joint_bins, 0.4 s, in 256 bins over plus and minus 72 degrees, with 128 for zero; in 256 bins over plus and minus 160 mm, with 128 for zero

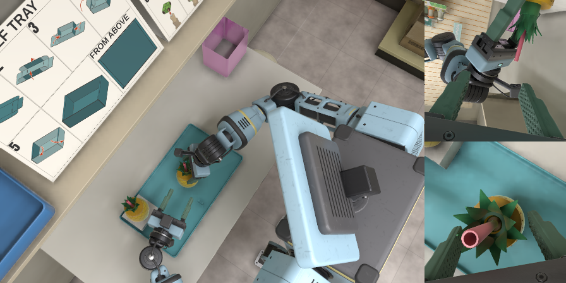R joints 80 7 -74 88 -130 78 31, 502 90 129, 30 30 -91, 70 -71 0, 76. L joints 39 58 -31 105 -40 51 99, 450 196 234, 18 -98 -11, 98 18 1, 59. Torso joints 478. Base. Camera 210 336 1495, 19 -26 -94, -83 -56 -2

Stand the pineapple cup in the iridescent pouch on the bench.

127 127 127 126 127 127 127 176 124 132 131 131 132 128 126 138 128 128 128 128
